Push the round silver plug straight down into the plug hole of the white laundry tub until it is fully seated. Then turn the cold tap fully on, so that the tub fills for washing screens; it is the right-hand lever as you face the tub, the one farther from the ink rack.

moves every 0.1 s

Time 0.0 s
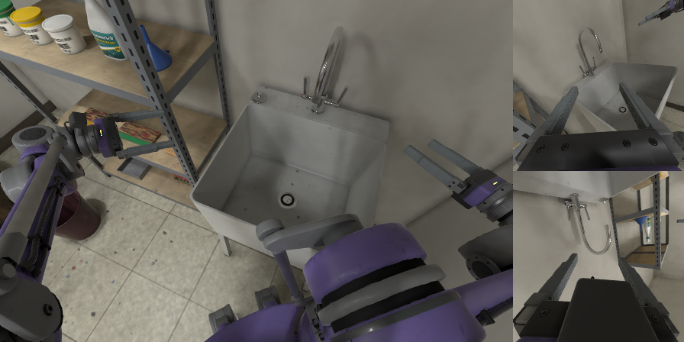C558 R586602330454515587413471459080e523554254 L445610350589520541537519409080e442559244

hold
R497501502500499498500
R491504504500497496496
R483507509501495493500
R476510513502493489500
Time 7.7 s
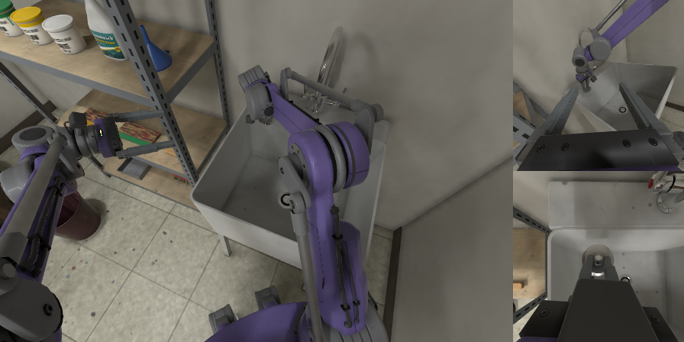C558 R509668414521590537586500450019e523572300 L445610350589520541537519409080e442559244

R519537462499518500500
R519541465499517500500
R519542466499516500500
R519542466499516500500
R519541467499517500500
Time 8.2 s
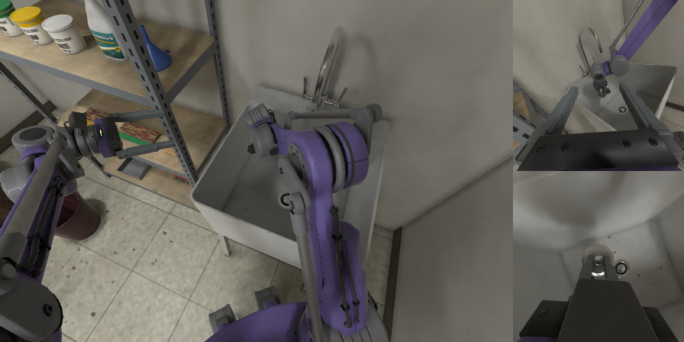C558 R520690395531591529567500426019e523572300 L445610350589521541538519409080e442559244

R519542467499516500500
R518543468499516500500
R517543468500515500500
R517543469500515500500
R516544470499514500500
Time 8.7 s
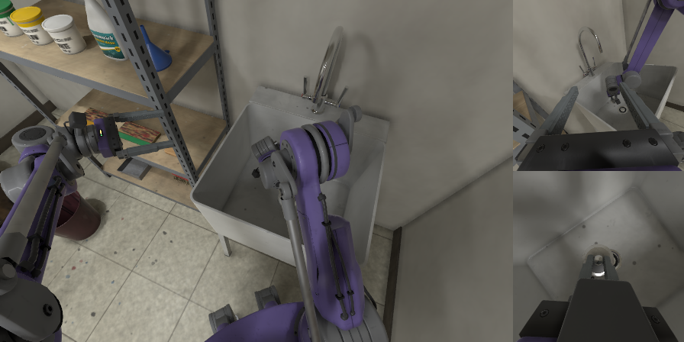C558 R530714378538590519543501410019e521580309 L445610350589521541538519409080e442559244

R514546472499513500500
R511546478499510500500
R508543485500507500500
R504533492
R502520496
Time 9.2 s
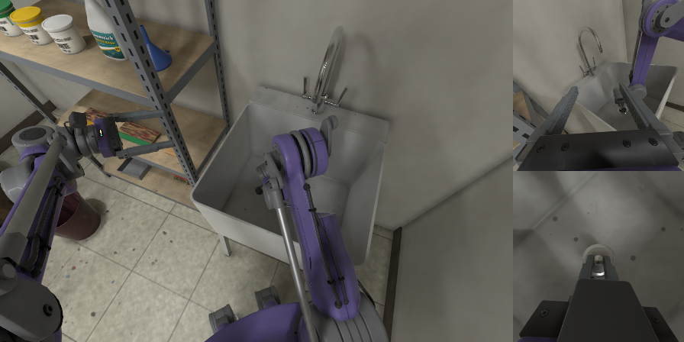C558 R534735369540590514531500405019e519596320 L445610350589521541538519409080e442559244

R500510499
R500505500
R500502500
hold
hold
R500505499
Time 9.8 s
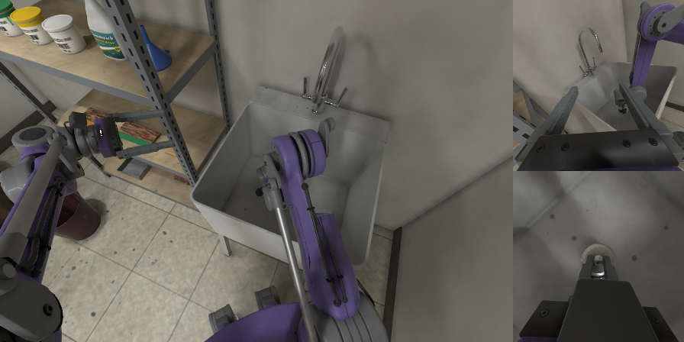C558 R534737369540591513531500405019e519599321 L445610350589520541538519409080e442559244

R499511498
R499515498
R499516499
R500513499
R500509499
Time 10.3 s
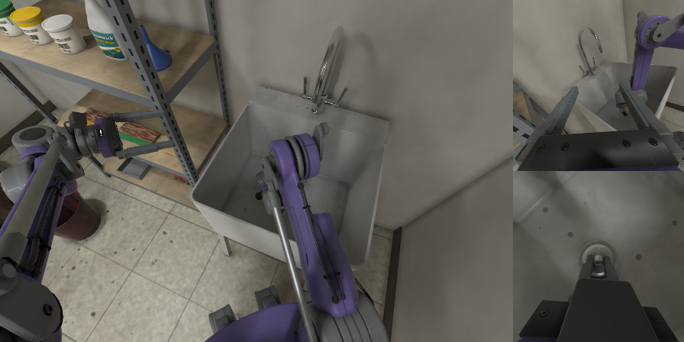C558 R534744368540590513531500405019e518606324 L445610350589521541538519409080e442559244

R500507500
R500506500
R500506500
R500506500
hold
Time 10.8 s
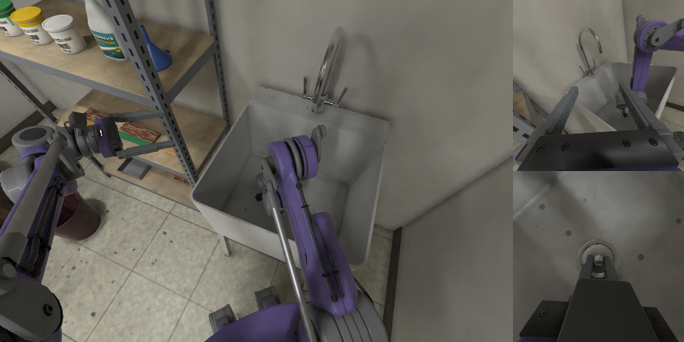C558 R534746368541590514531500405019e518608325 L445610350589520541538519409080e442559244

hold
R500506500499501501500
hold
hold
R500504500
R500501500500500501513
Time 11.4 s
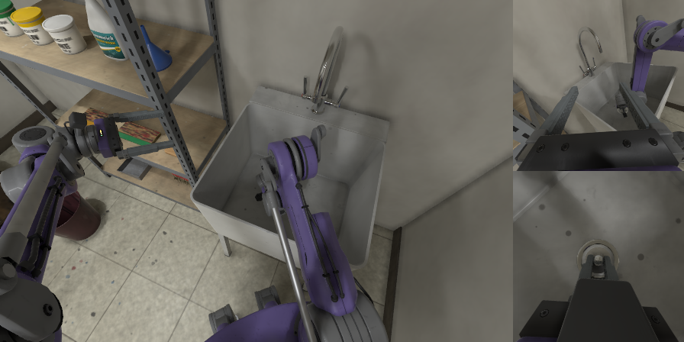C558 R534746368541590513531500405019e518608325 L445610350589520541538519409080e442559244

hold
hold
hold
hold
hold
R500491500
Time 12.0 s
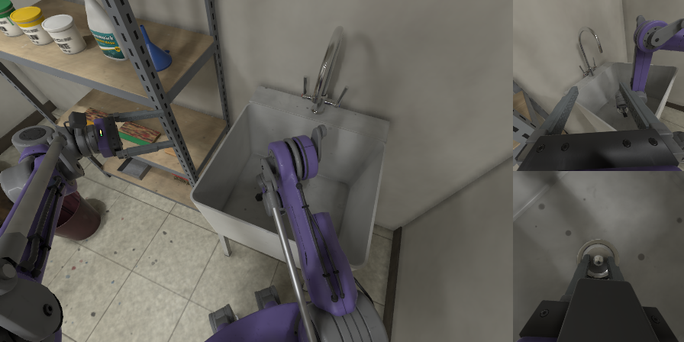C558 R534747368540591513531500405032e518608325 L445610350589520541538519409080e442559244

R501481502
R504468504500498500500
R508458508501496501500
R514453512502492501500
R519453515503490501500
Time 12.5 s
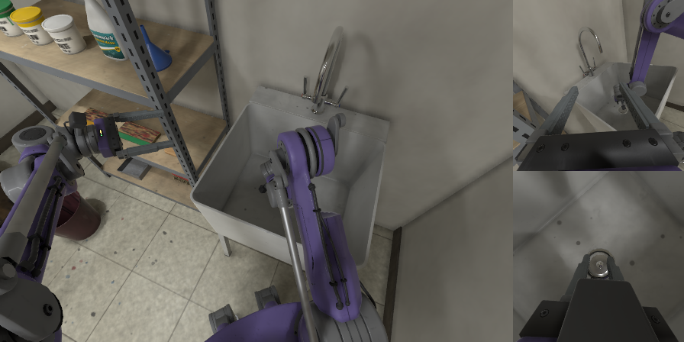C558 R537729371538591517537502407032e522591317 L445610350589520541538519409080e442559244

R523453517504488501500
R524454518504487501500
R524455518504487500500
R524455518504487500500
R524454518505487501500
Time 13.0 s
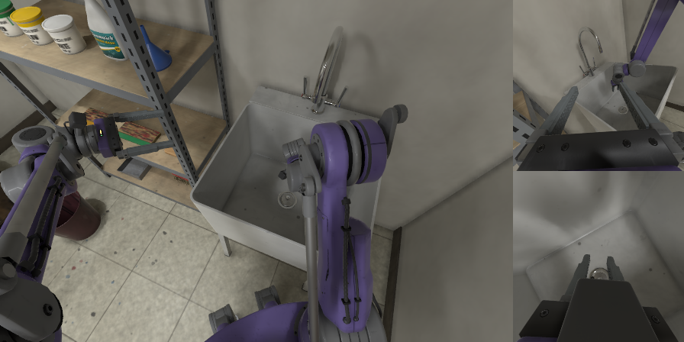C558 R550703381531590531557508418032e533572303 L445610350589520541538519409080e442559244

R524453518505487501500
R524454518504487500500
R523454519504487500500
R522454520504487500500
R522454521504488500500
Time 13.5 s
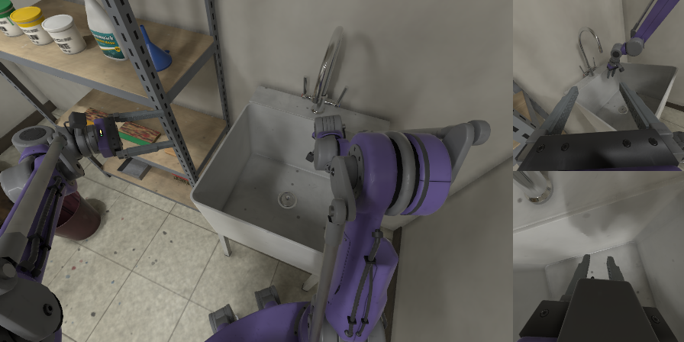C558 R563678391521588543575514435032e539561287 L445610350589520541538519409080e442559244

R520455523504488499500
R518456526503489498500
R515456529502489498500
R513457530502489498497
R510460529501490498500
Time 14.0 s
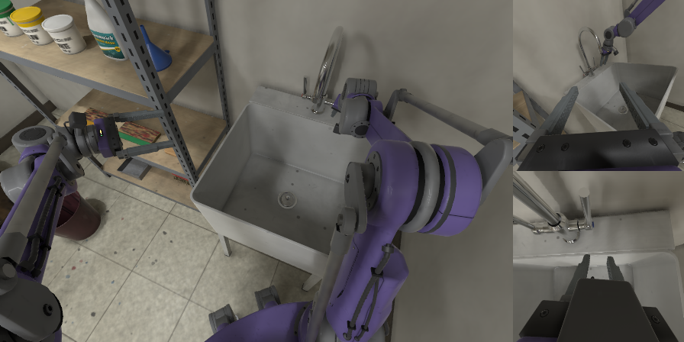C558 R572654405513585551587515453032e542559282 L445610350589520541538519409080e442559244

R508465527500492497500
R505475520500494498500
R503485512501497499500
R502492506
R501496502501499500500
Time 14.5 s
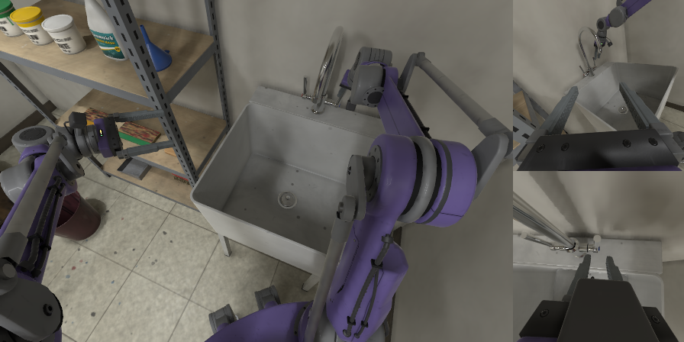C558 R574642415510585552591512461029e543560285 L445610350589520541538519409080e442559244

R500499501
hold
hold
R500500500
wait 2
R502501506
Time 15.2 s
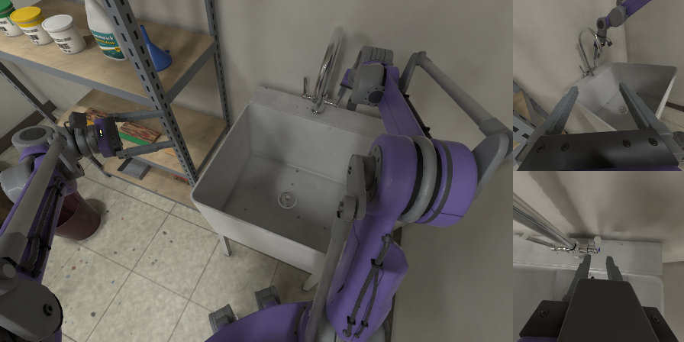C558 R575641415510585552592513462029e543560285 L445610350589520541538519409080e442559244

R503502513500500500497
R504503517
R505503518
R505503516
R504502514
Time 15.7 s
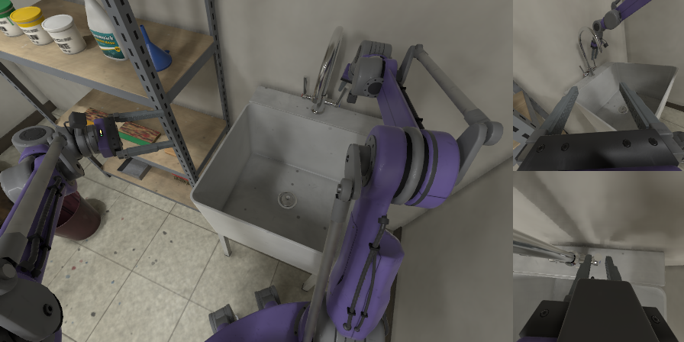C558 R577643424510585552592513462026e545565293 L445610350589521541538519409080e442559244

R502501508
hold
hold
R500500500500500499497
hold
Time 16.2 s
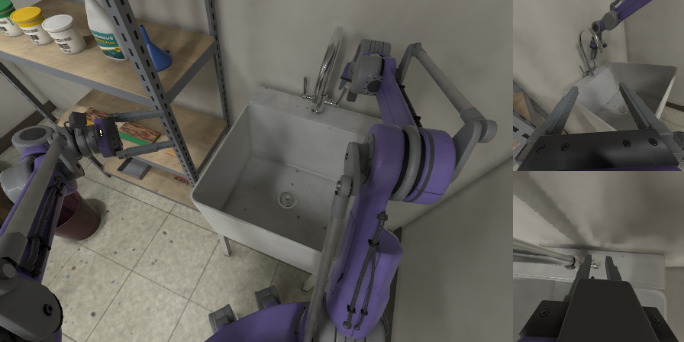C558 R577643425511585552592512462023e546566295 L445610350589520541538519409080e442559244

hold
R500500500500500500497
hold
R500500500500500500497
hold
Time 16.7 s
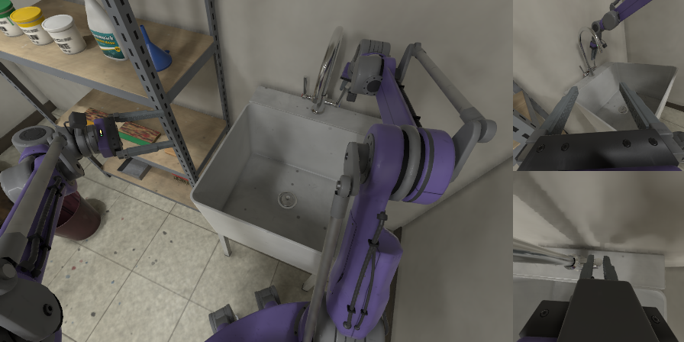C558 R577643425511585552592512462017e546566295 L445610350589520541538519409080e442559244

R500500500500500501497
hold
R500500500500500500497
hold
R500500500500500500497
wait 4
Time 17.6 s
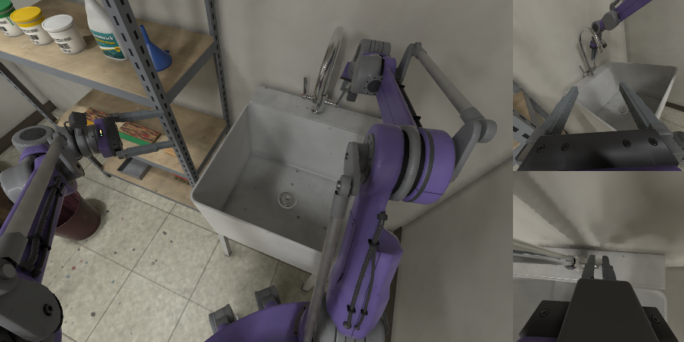C558 R577643425510585552592512462013e546566295 L445610350589520541538519409080e442559244

R497501493502499499500
R494502486504498498500
R491505479505497497500
R490508476505496497500
R490512477505496496500
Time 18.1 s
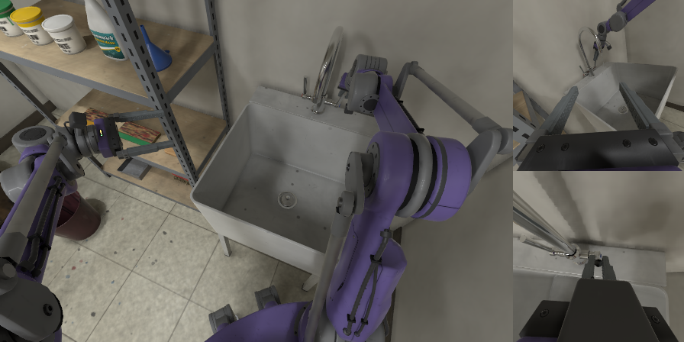C558 R574645418512580559594511467013e543561286 L445610350589520541538519409080e442559244

R491516478505497496500
R492520480506496496500
R493522483506496496500
R495523488506496497500
R496523491505497497500
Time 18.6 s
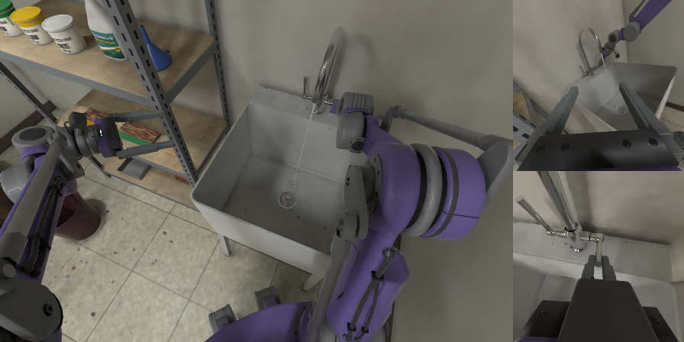C558 R570655409514570569596506474013e541558281 L445610350589520541538519409080e442559244

R497519494503497497500
R498515496502498498500
R499512498502498499500
R499511498501498499500
R499508498
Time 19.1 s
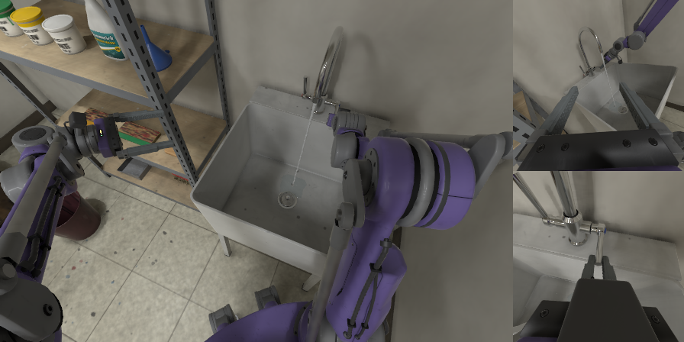C558 R570661408516565575597504476014e541560284 L445610350589520541538519409080e442559244

R499507499499499500500
hold
R500504500
R500504500499499500517
hold
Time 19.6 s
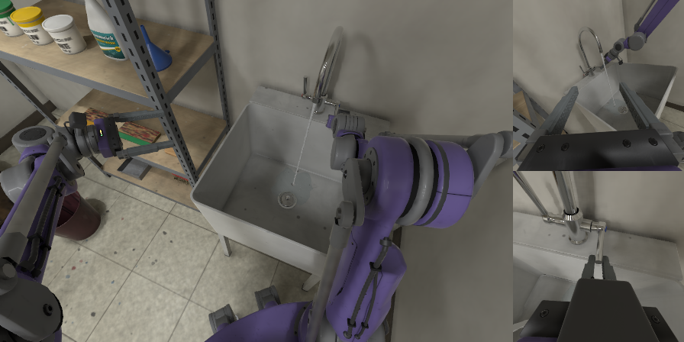C558 R570662407515565575597503477017e542560285 L445610350589520541538519409080e442559244

hold
hold
R500499499
R499495494499500500500
R499490488498500500506
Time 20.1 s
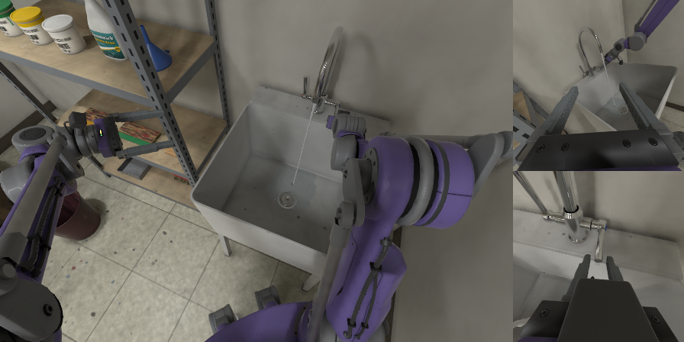C558 R569662406515566574597503477030e541560283 L445610350589520541538519409080e442559244

R501484479496499501500
R504480471493497501509
R507476465489496501500
R508475464486495501500
R507476467487495501500
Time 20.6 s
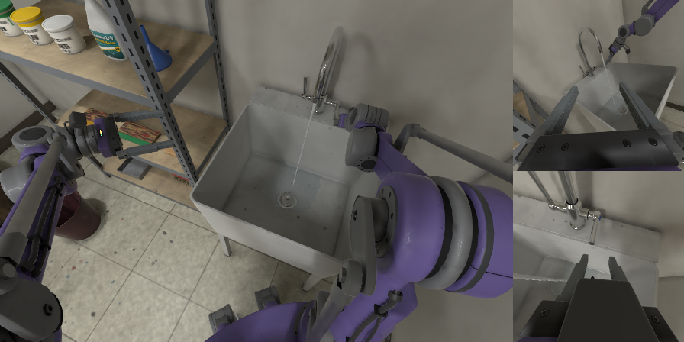C558 R572651391510577563598501483039e538554266 L445610350589520541537519409080e442559244

R505478472489496500506
R503483479492497500500
R502490487495498501500
R501496494
R501499498499500500500
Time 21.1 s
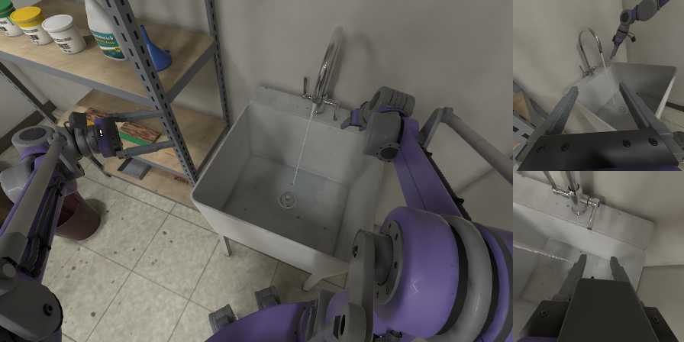C558 R573643381506585553599501488045e536552258 L445610350589520541538519409080e442559244

hold
hold
hold
hold
hold
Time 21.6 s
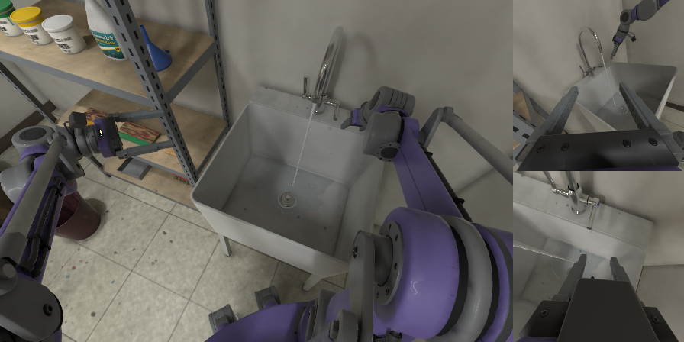C558 R574643380506585553599500487045e536552258 L445610350589520541538519409080e442559244

hold
hold
hold
hold
hold
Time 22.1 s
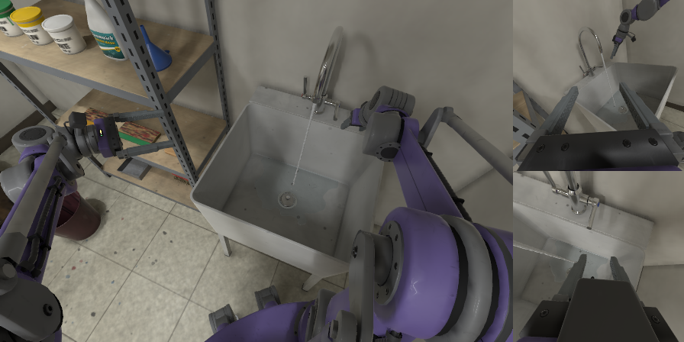C558 R574643380506585553599500487045e536552258 L445610350589520541538519409080e442559244

hold
hold
hold
hold
hold
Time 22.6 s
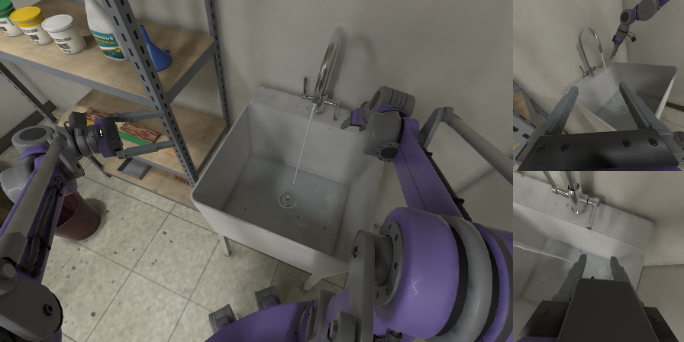C558 R574643380506585553599500487045e536552258 L445610350589520541538519409080e442559244

done
